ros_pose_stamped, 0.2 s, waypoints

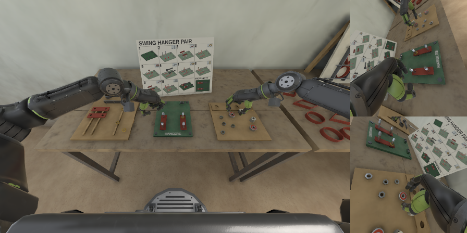R 491 -296 41, 1 -1 -100, 58 81 0, 40, tips 15 19 125, 24 74 126, 6 74 125, -10 41 66, -21 39 59. L 458 96 66, 6 0 -100, -48 88 -2, 17, tips 17 -25 106, 17 -69 107, 6 -43 75, -10 -40 66, -21 -39 59. Base. Head 0 50. Camera 99 -1 464, 64 0 -77, 0 -100 0
right_pose: {position: {x: 0.4907, y: -0.2962, z: 0.0410}, orientation: {x: 0.305, y: 0.952, z: -0.002, w: 0.004}}
right_gripper: {position: 0.0401}
right_thumb: {thumb_x: 0.0148, thumb_y: 0.0193, thumb_z: 0.1247}
right_index: {index_x: 0.0236, index_y: 0.0744, index_z: 0.1255}
right_middle: {middle_x: 0.0061, middle_y: 0.0745, middle_z: 0.1251}
right_ring: {ring_x: -0.0098, ring_y: 0.0407, ring_z: 0.0660}
right_little: {little_x: -0.0210, little_y: 0.0394, little_z: 0.0595}
left_pose: {position: {x: 0.4577, y: 0.0959, z: 0.0657}, orientation: {x: -0.247, y: 0.969, z: -0.006, w: 0.029}}
left_gripper: {position: 0.0166}
left_thumb: {thumb_x: 0.0170, thumb_y: -0.0247, thumb_z: 0.1065}
left_index: {index_x: 0.0170, index_y: -0.0694, index_z: 0.1073}
left_middle: {middle_x: 0.0064, middle_y: -0.0432, middle_z: 0.0746}
left_ring: {ring_x: -0.0102, ring_y: -0.0403, ring_z: 0.0660}
left_little: {little_x: -0.0214, little_y: -0.0389, little_z: 0.0590}
base: {forward: 0.0000, left: 0.0000, turn_left: 0.000}
head: {pan: -0.001, tilt: 0.871}

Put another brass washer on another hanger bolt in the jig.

right_pose: {position: {x: 0.4909, y: -0.2962, z: 0.0408}, orientation: {x: 0.305, y: 0.952, z: -0.003, w: 0.004}}
right_gripper: {position: 0.0404}
right_thumb: {thumb_x: 0.0145, thumb_y: 0.0190, thumb_z: 0.1246}
right_index: {index_x: 0.0236, index_y: 0.0745, index_z: 0.1255}
right_middle: {middle_x: 0.0061, middle_y: 0.0745, middle_z: 0.1250}
right_ring: {ring_x: -0.0098, ring_y: 0.0406, ring_z: 0.0653}
right_little: {little_x: -0.0214, little_y: 0.0393, little_z: 0.0590}
left_pose: {position: {x: 0.4513, y: 0.1456, z: 0.0628}, orientation: {x: -0.383, y: 0.923, z: -0.004, w: 0.023}}
left_gripper: {position: 0.0170}
left_thumb: {thumb_x: 0.0171, thumb_y: -0.0246, thumb_z: 0.1065}
left_index: {index_x: 0.0170, index_y: -0.0695, index_z: 0.1073}
left_middle: {middle_x: 0.0064, middle_y: -0.0432, middle_z: 0.0745}
left_ring: {ring_x: -0.0103, ring_y: -0.0402, ring_z: 0.0655}
left_little: {little_x: -0.0210, little_y: -0.0389, little_z: 0.0589}
base: {forward: -0.0001, left: 0.0001, turn_left: 0.000}
